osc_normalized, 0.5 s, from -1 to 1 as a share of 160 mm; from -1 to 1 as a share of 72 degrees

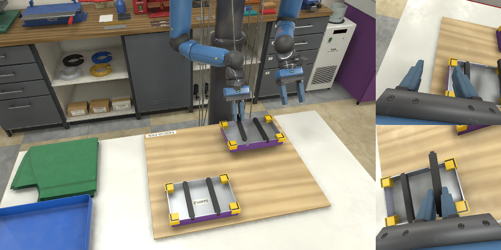R 410 -26 128, 54 7 -84, 8 -100 -4, 17. L 386 186 187, 70 11 -71, 15 -99 -1, 60. Base. Camera 1213 -245 840, -74 2 -68, 4 100 -2

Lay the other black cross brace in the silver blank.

[-0.085, 0.038, -0.167, -0.021, -0.050, 0.048, 0.97, 0.000, 0.000, 0.000, 0.000, 0.000, 0.000, -0.27, 0.000, 0.000, 0.000]
